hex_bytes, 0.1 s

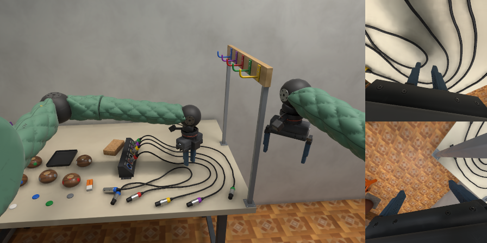R 331 442 679, 0 100 0, -82 0 57, 110. L 21 587 853, -1 100 0, 72 1 69, 28. Camera 644, -1 43 90, 100 1 0

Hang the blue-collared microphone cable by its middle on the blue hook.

80080080080080080000080A80C868808800798BE0
